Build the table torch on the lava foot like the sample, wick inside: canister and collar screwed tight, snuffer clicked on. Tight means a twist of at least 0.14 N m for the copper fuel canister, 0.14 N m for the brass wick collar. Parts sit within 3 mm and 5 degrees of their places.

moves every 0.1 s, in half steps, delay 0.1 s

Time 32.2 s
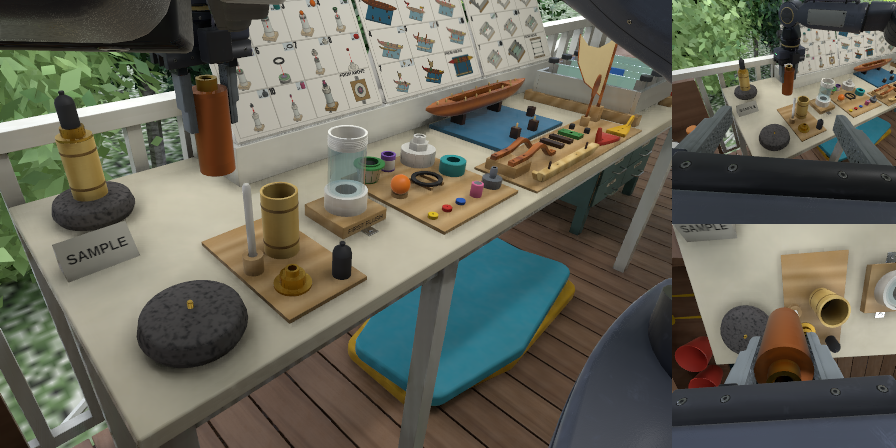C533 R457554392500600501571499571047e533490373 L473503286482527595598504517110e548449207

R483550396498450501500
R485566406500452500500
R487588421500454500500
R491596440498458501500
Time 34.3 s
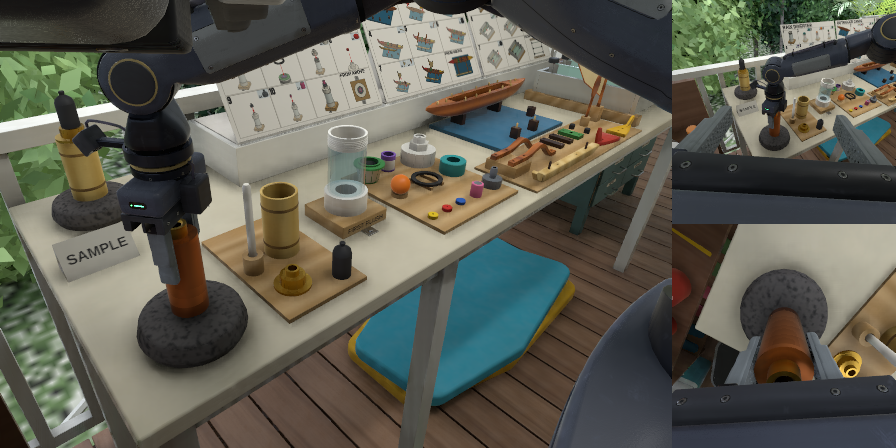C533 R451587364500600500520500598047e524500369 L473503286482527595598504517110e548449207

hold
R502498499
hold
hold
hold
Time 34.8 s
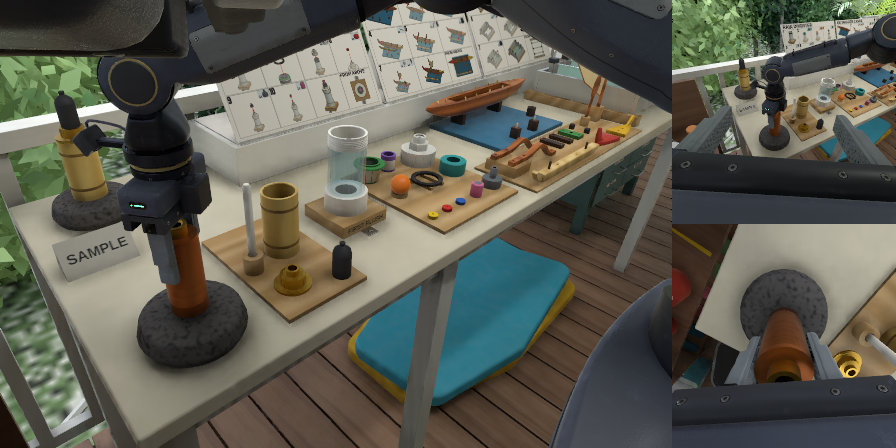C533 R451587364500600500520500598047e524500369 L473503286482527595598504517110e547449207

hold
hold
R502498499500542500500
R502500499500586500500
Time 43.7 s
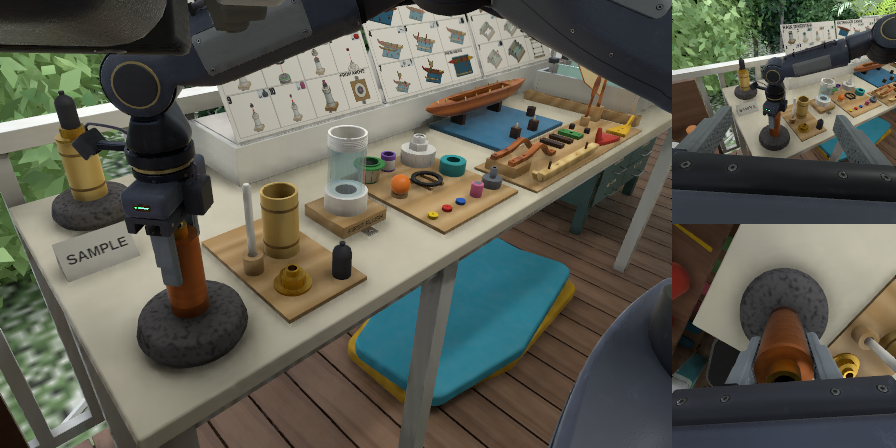C533 R452588363500600500515500599047e525501370 L473503286482527595598504517110e547449207

R502498499500500500490
R502498499500500500490
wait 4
R502498499500544500500
R502498499500588500500
R502498499500606500500
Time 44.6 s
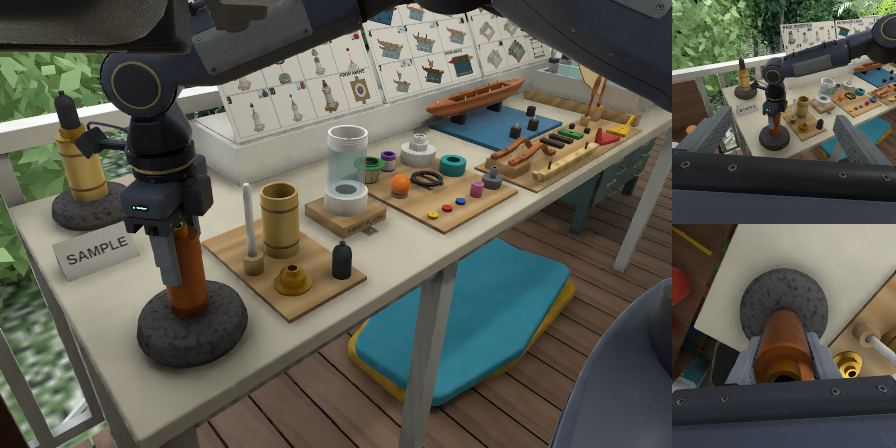C533 R452588363500600500527500596046e524500369 L473503286482527595598504517110e547449207

R502498499500606500500
R502498499500606500500
R502498499500608500500
R502498499500608500500
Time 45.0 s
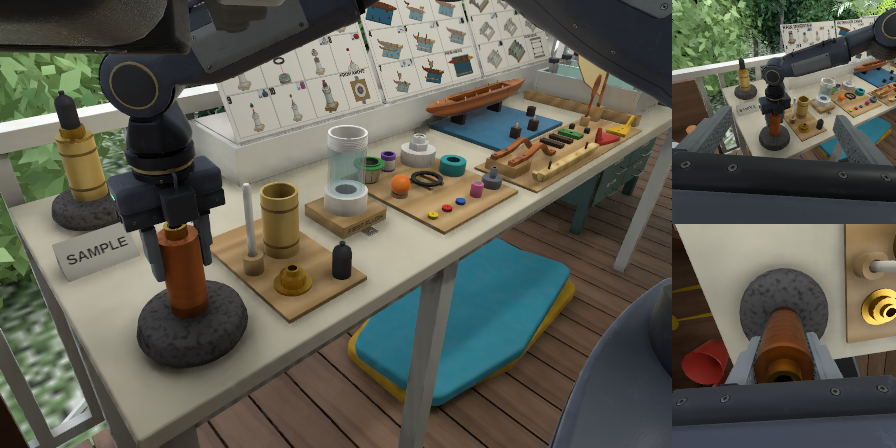C533 R452588363500600500587500549046e523497366 L473503286482527595598504517110e547449207

R502498499500608500500
R503500501500608500500
R503500501500606500500
R503500501500608500500
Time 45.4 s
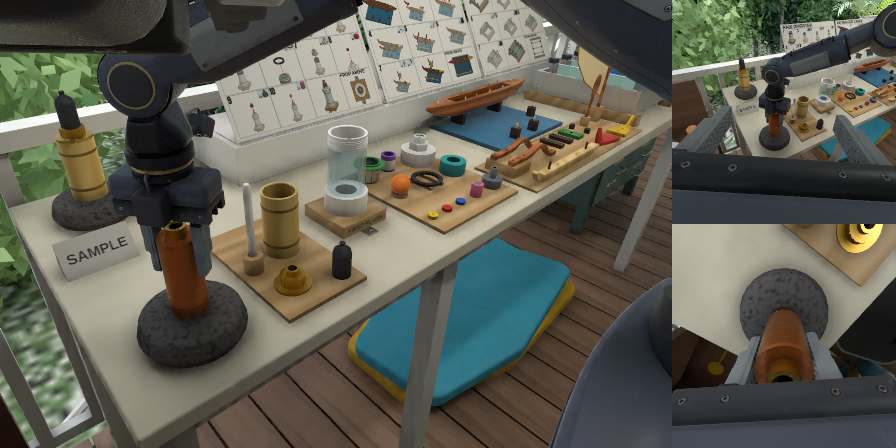C533 R452588363500600500596500472046e522494362 L473503286482527595598504517110e547449207

R503500501500606500500
R503500501500606500500
R503500498500608500500
R503500498500608500500
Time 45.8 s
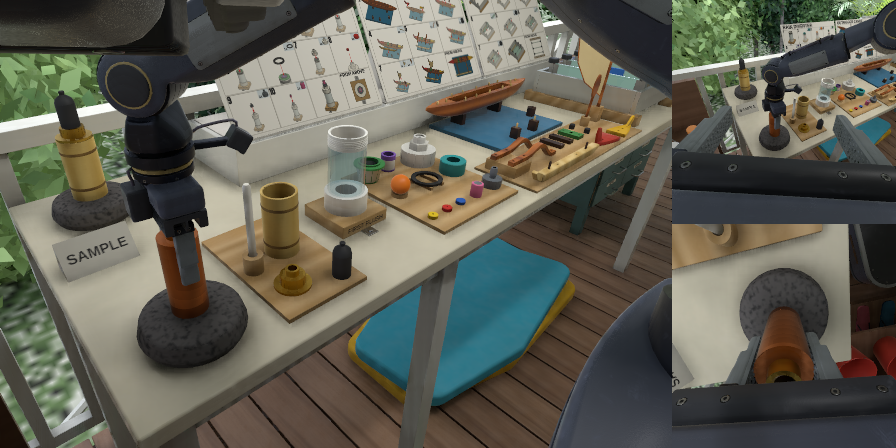C533 R452588364500600500547500412046e520492358 L473503286482527595598504517110e547449207

R503500498500608500500
R503500498500604500500
R503500498500606500500
R503500498500608500500
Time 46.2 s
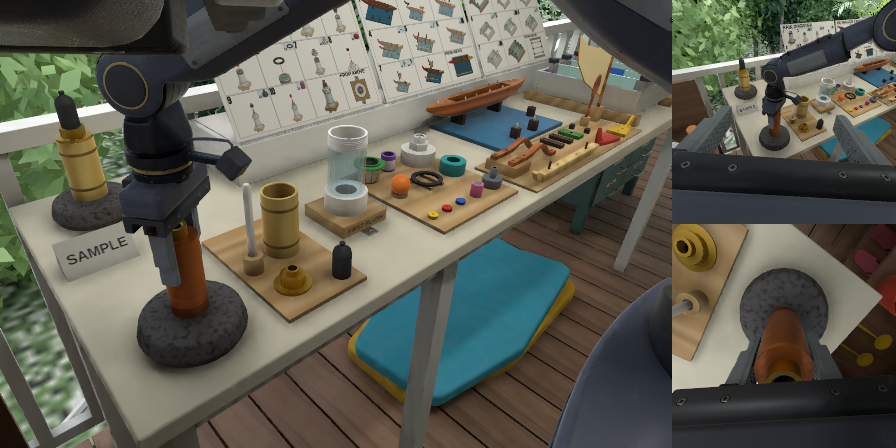C533 R452588364500600500470500405046e519490353 L473503286482527595598504517110e547449207

R503500498500606500500
R503500498500604500500
R503500498500602500500
R503500498500578500500
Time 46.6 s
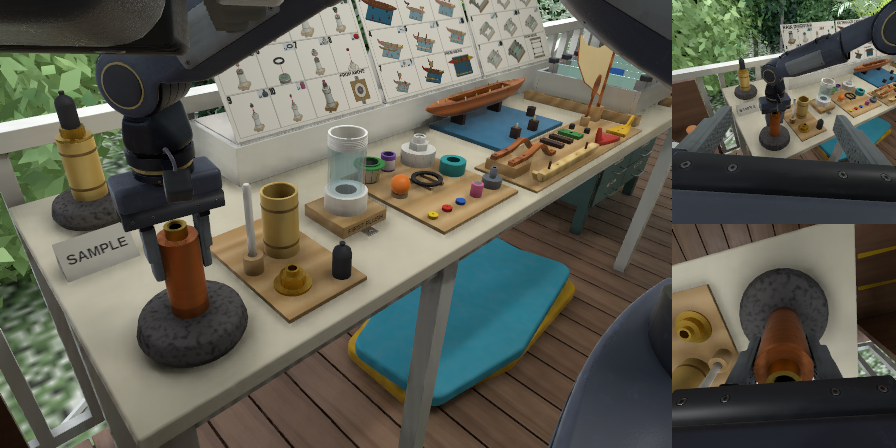C533 R452588364500600500407500464046e516489346 L473503286482527595598504517110e547449207

R503500498500550500500
R503500498500538500500
R503500498500534500500
R503500498500534500500
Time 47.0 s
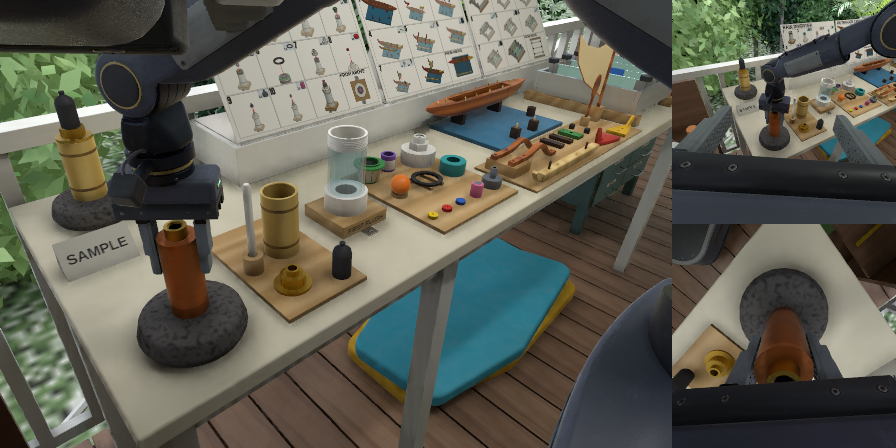C533 R452588364500600500400500499046e516489344 L473503286482527595598504517110e547449207

R503500498500540500500
R503500498500564500500e496502490
R503500498500590500500
R503500498500604500500
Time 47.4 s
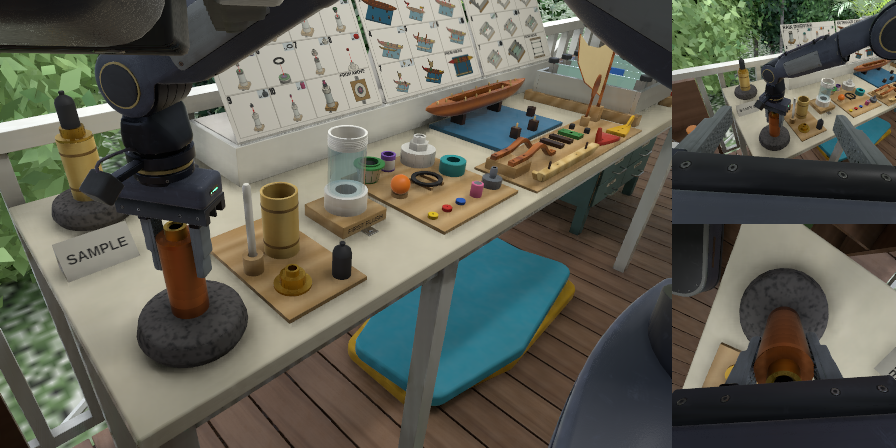C533 R452588364500600500406500534046e515489342 L473503286482527595598504517110e547449207

R503500498500608500500
R503500498500606500500
R502500499500604500500
R502500499500606500500
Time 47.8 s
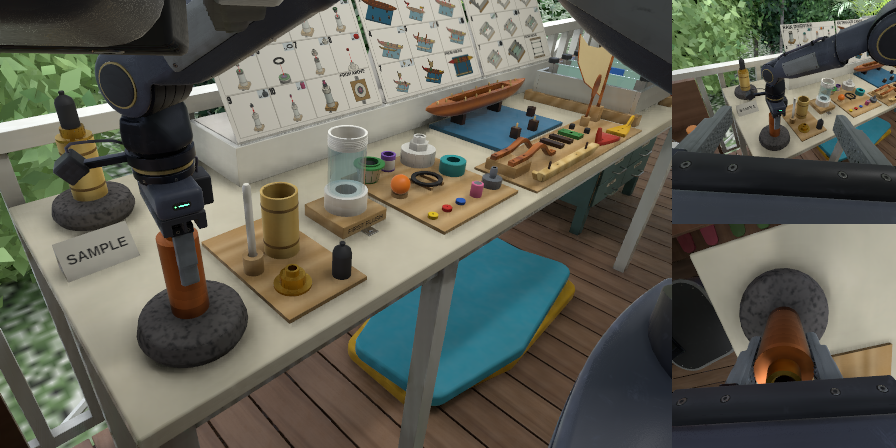C533 R452588364500600500457500590046e514489337 L473503286482527595598504517110e547449207

R502500499500598500514
R502500499500562500500
R502500499500524500500
hold
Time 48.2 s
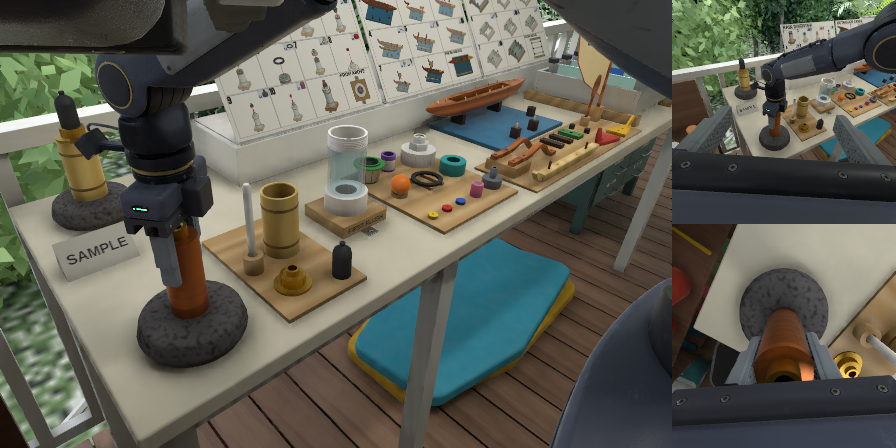C533 R452588364500600500521500598046e512491332 L473503286482527595598504517110e547449207

hold
hold
R503498501500492500500
R503496501500456500500
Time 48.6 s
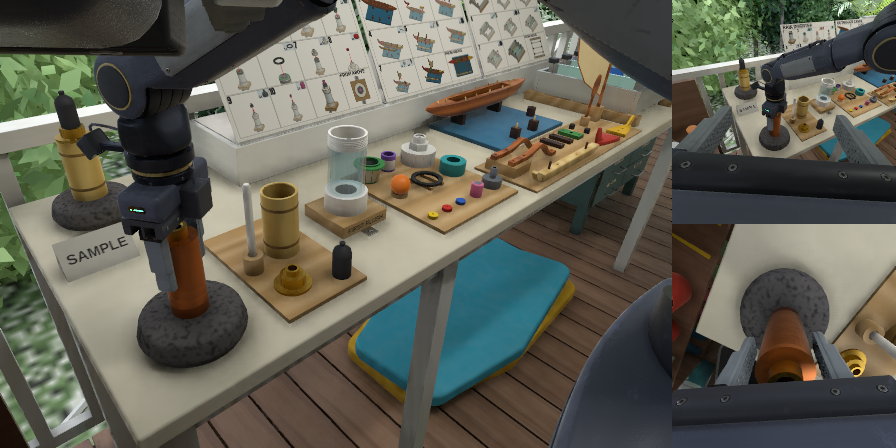C533 R452589363500600500523500597060e512491332 L473503286482527595598504517110e547449207

R503496501500416500500
R503496501500396500500
R503498501500394500500
R503498501498392501500
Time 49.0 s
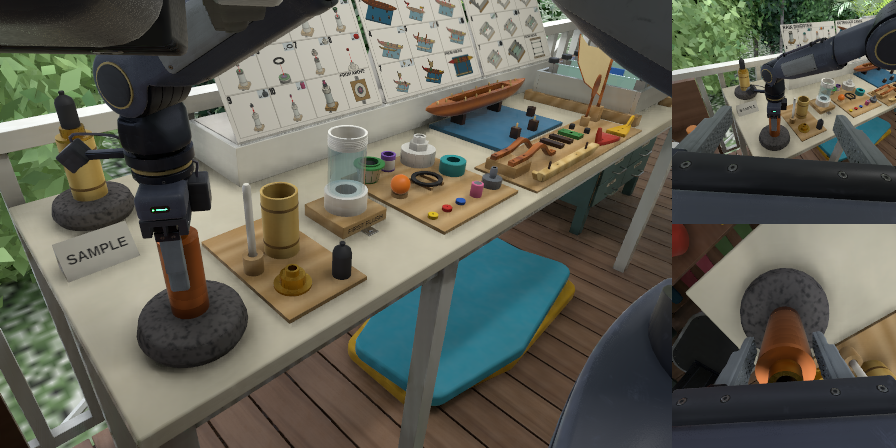C533 R452588363501600500472500596060e513490335 L473503286482527595598504517110e547449207

R503498501500394500500
R503498501500394500500
R502500499500392500500
R503498501500396500500
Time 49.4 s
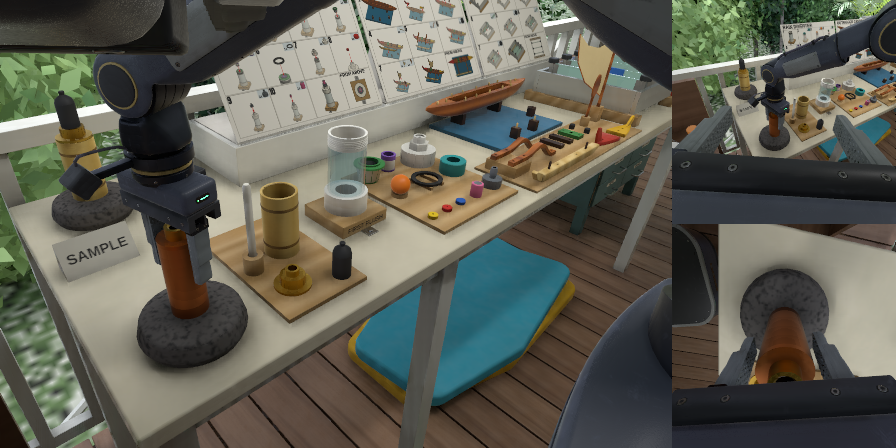C533 R452588363500600500407500537060e515489342 L473503286482527595598504517110e547449207

R503498501500396500500
R502498499500396500500
R502500499500398500500
R503498501500422500500
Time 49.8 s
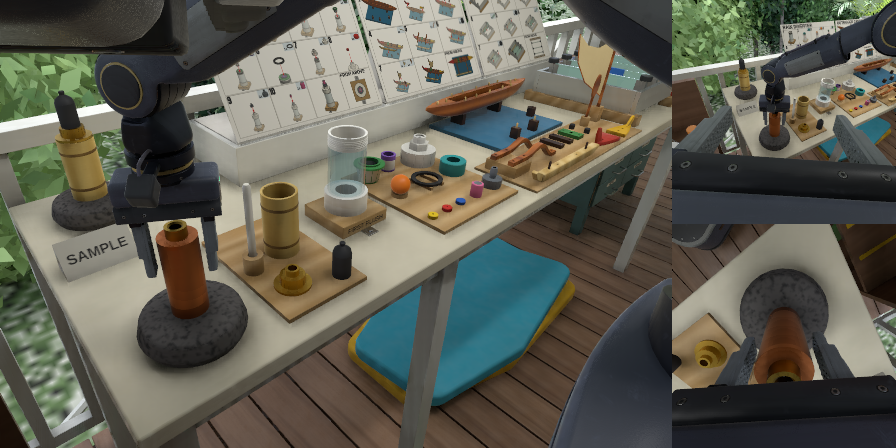C533 R452588363500600500405500470060e517489346 L473503286482527595598504517110e547449207

R503498501500450500500
R502498499500464500500
R503498501500466500500
R503498501500466500500
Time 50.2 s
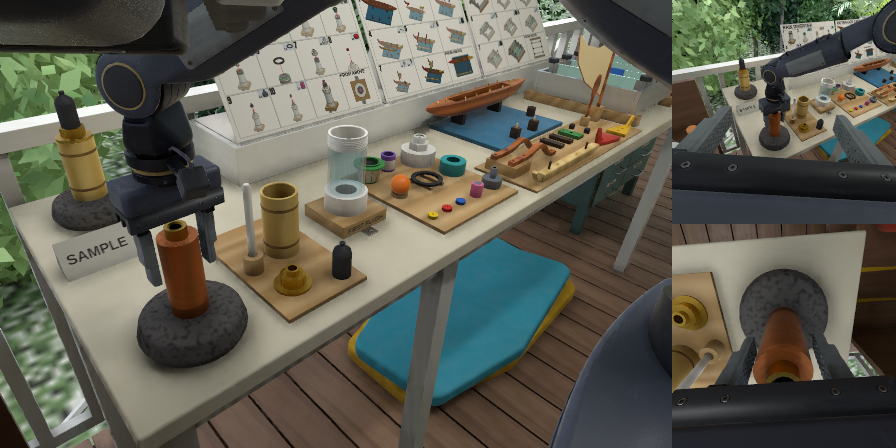C533 R452588363500600500428500431060e518489349 L473503286482527595598504517110e547449207

R503500501500460500500
R502500499500436500500
R502498499500410500500
R503498501500396500500
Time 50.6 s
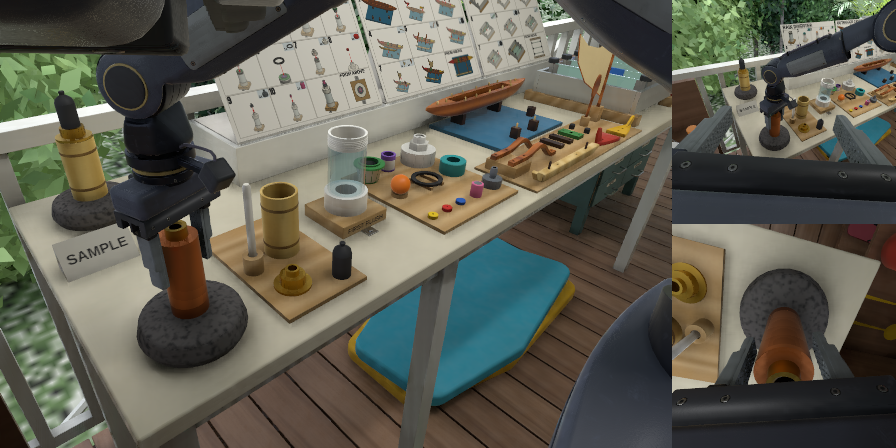C533 R452588363500600500456500410060e518490352 L473503286482527595598504517110e547449207

R503498501500392500500
R503498501500396500500
R502498499500394500500
R502500499500394500500
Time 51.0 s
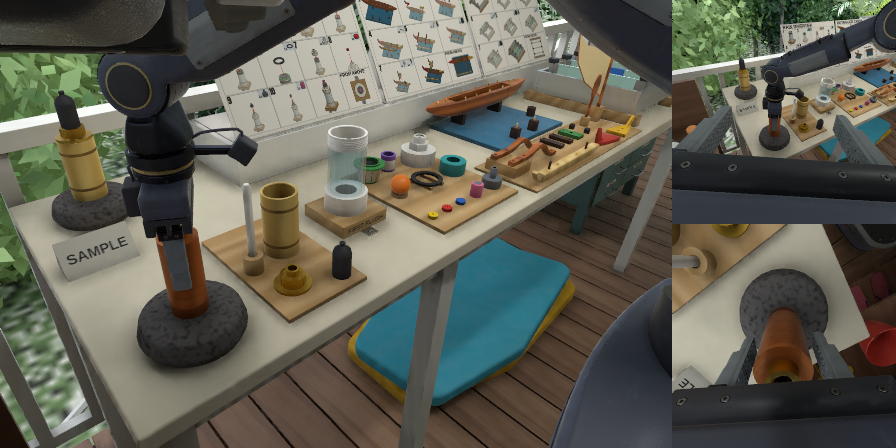C533 R452588363500600500541500409060e521492358 L473503286482527595598504517110e547449207

R502500499500392500500
R503498501500392500500
R503498501500394500500
R503498501500394500500
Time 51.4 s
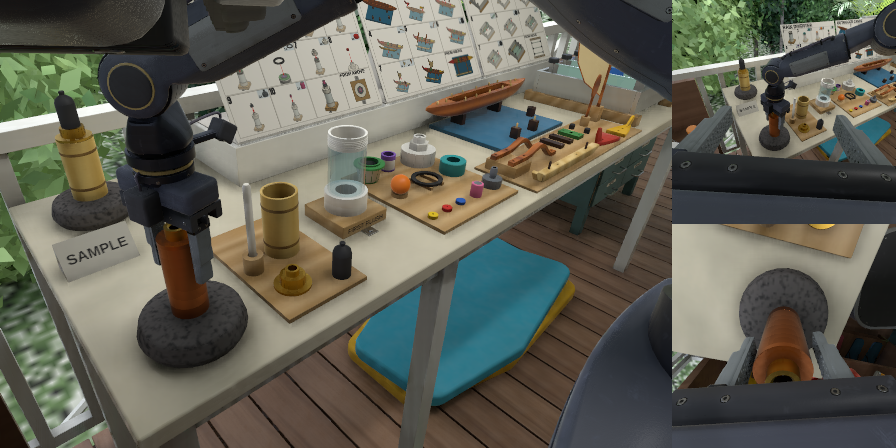C533 R452588363500600500590500457060e522494361 L473503286482527595598504517110e547449207

R500498500500392500500
R500498500500394500500
R502500499501396502500
R503500501501394502500
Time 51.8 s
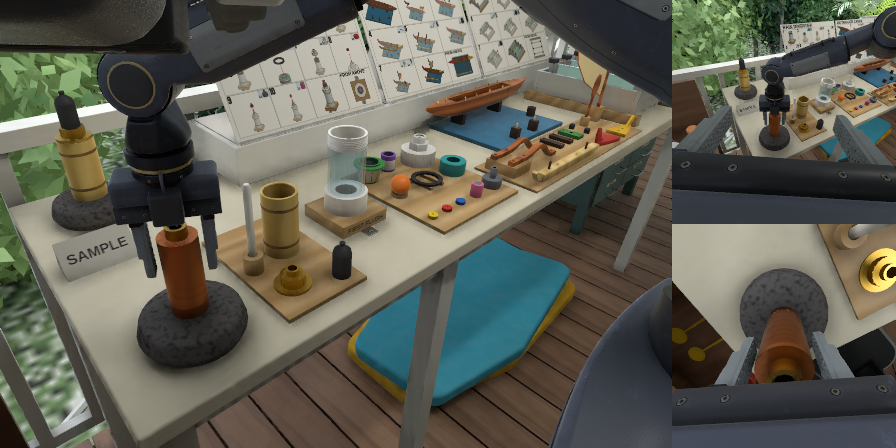C533 R451588363501600500594500534060e523497365 L473503286482527595598504517110e547449207

R503498501500392500500
R503498501500394500500
R502498499500402500500e506518517
R502498499500438500500
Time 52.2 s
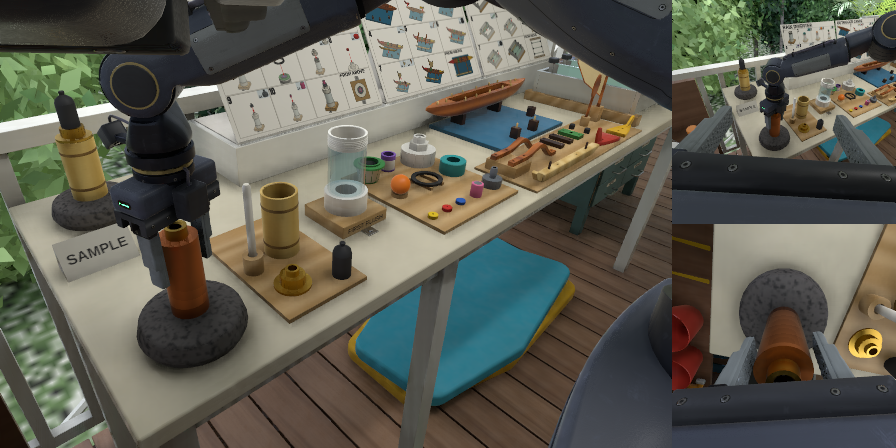C533 R452588364500600500533500594060e524500369 L473503286482527595598504517110e547449207

R503500501500476500500
hold
R502498499500500500460
R502498499500502500460
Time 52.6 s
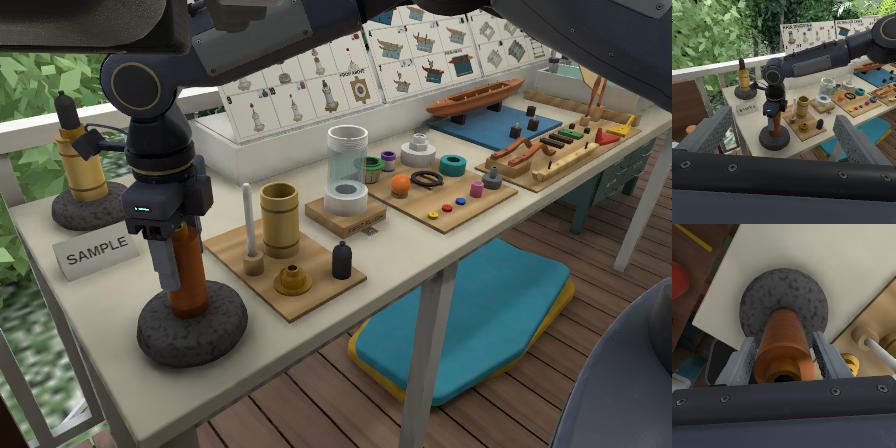C533 R452588363500600500515500599060e524501370 L473503286482527595598504517110e547448207

R502498499500502500460
R502500499500500500460
R502498499500500500490
R502498499500500500490
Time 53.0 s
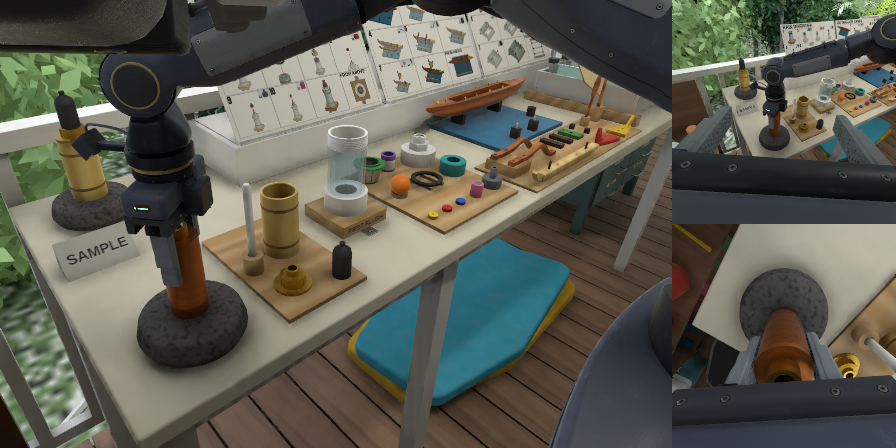C533 R452588364500600500515500599047e524501370 L473503286482527595598504517110e547448207

R502498499500500500490
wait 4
R502500499500544500500
R502500499500590500500
R502500499500606500500
R502500499500606500500
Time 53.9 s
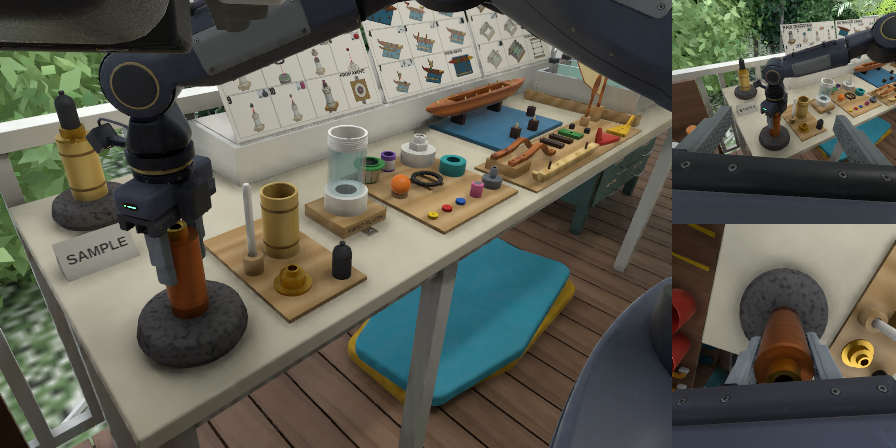C533 R452588363500600500546500589047e524500368 L473503286482527595598504517110e547448207

R502500499500608500500
R502500499500608500500
R502500499500608500500
R502500499500608500500
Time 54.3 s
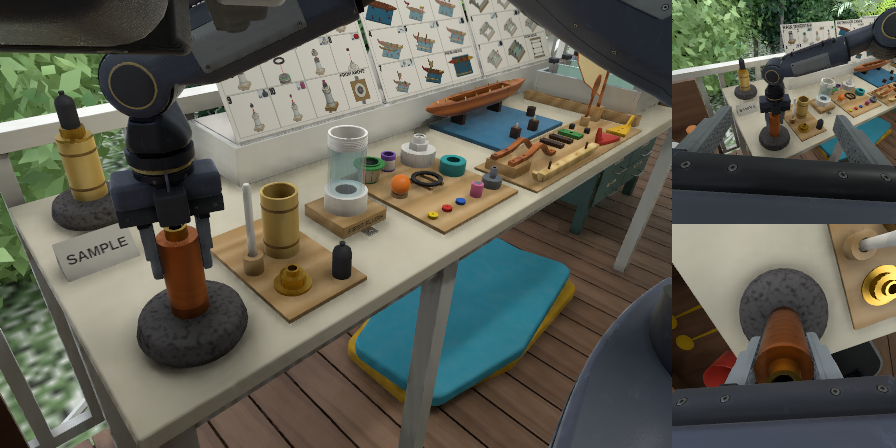C533 R452588363500600500596500529047e523496365 L473503286482527595598504517110e547448207

R502500499500608500500
R502500499500608500500
R502500499500606500500
R502500499500608500500
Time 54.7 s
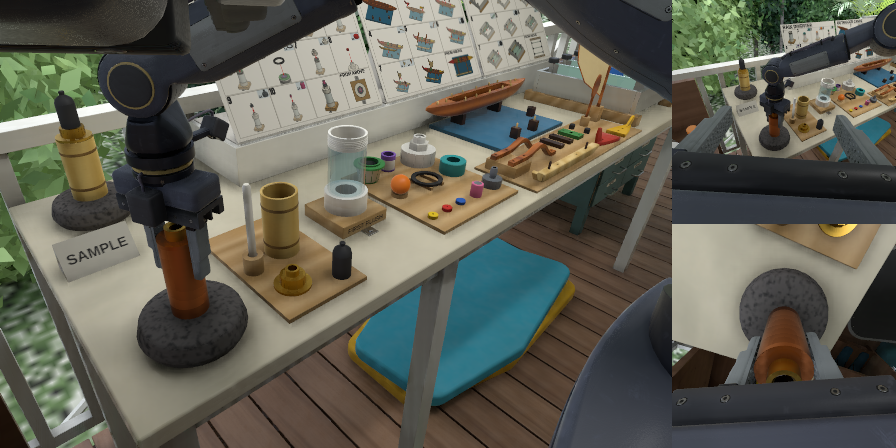C533 R452588363500600500587500451047e521494361 L473503286482527595598504517110e547448207

R502500499500606500500
R503500501500608500500
R502500499500610500500
R503500498500608500500
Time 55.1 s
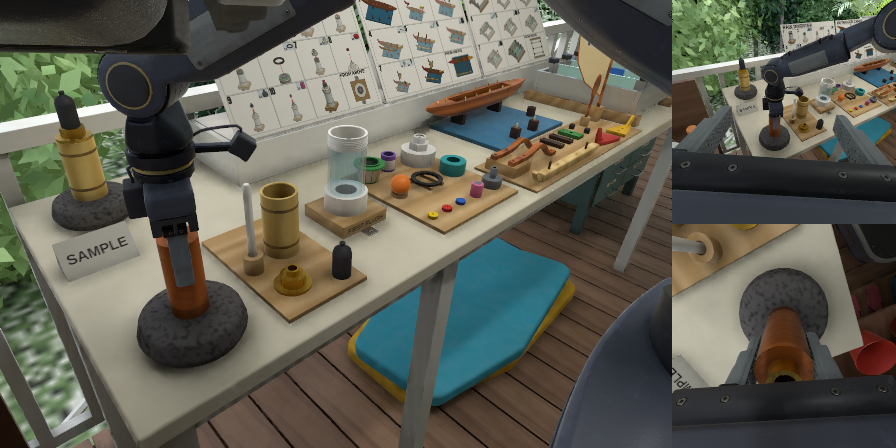C533 R452588364500600500516500401047e520491355 L473503286482527595598504517110e547448207

R503500498500608500500
R503500498500606500500
R503500498500606500500e491500482
R503500498500608500500
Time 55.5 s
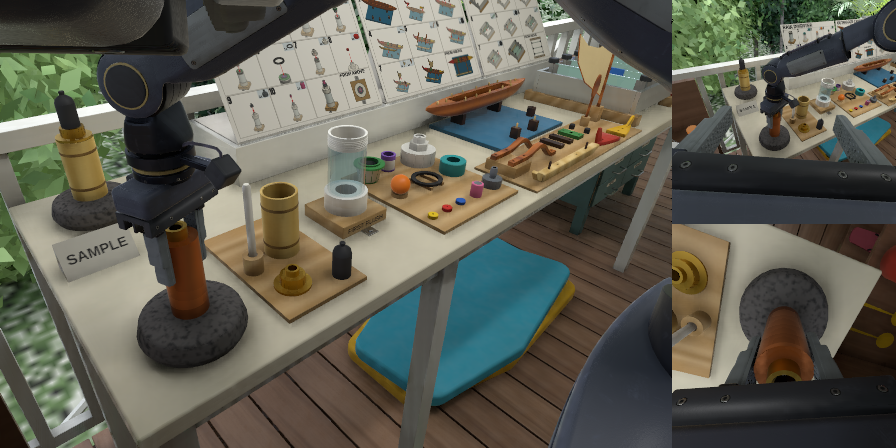C533 R452588364500600500448500415047e518489351 L473503286482527595598504517110e547448207

R503500498500608500500
R503500498500606500500
R503500498500606500500
R503500498500602500500
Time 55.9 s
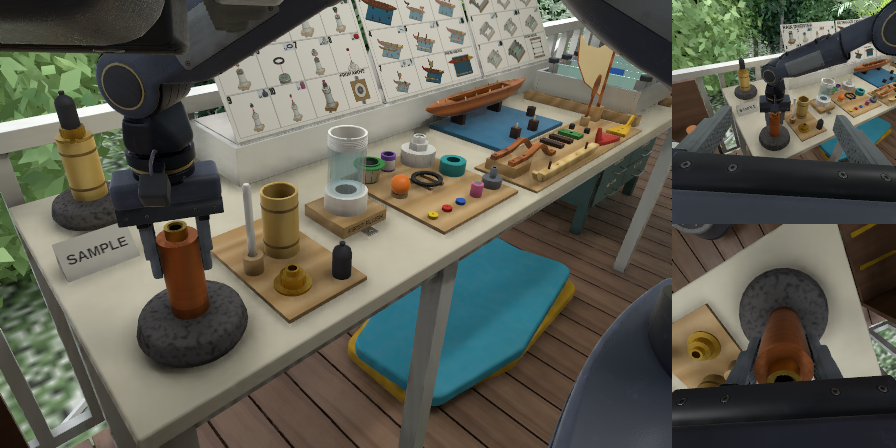C533 R452588364500600500401500488047e516489345 L473503286482527595598504517110e548449207

R503500498500578500500
R503500498500552500500
R503500498500538500500
R503500498500536500500
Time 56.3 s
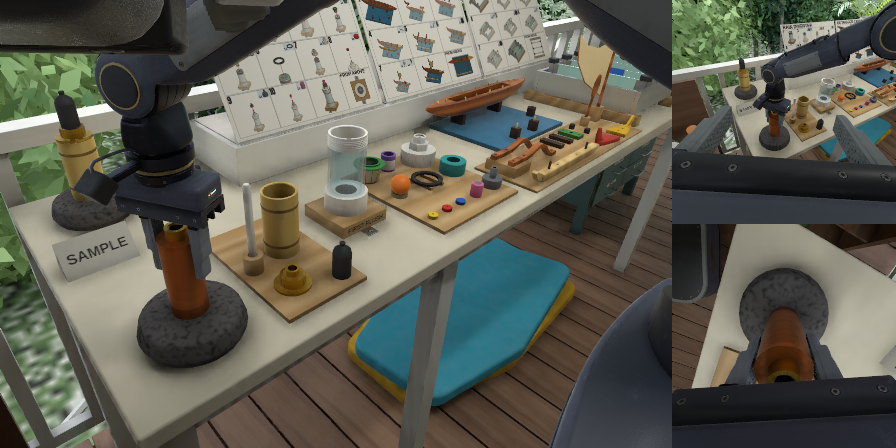C533 R452588364500600500407500536047e515489342 L473503286482527595598504517110e548449207

R503500498500534500500
R503500498500540500500
R503500498500564500500
R503500498500586500500
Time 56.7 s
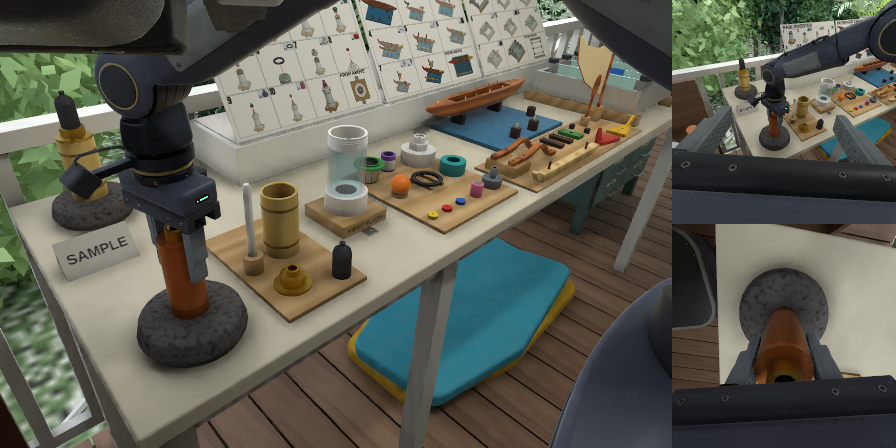C533 R452588364500600500421500561047e515489340 L473503286482527595598504517110e548449207

R503500498500570500500
R502500499500540500500
R502500499500526500500
R502500499500524500500
